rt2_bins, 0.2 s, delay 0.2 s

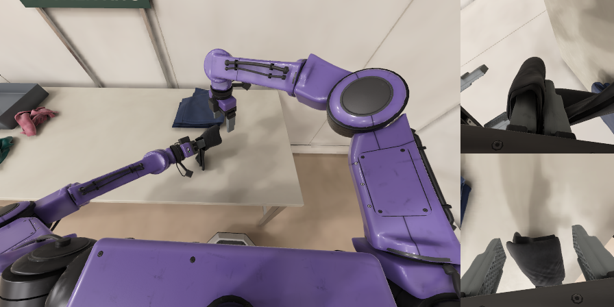R 549 51 1047, 0 -1 -100, -78 -63 0, 80. L 503 107 983, 61 -77 -17, 44 52 -74, 10. Base. Head 3 57. Camera 120 4 1486, 54 3 -84, 5 -100 0

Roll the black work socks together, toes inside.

0 128 128 128 128 128 128 38 128 128 128 147 105 123 241 128 128 128 128 128
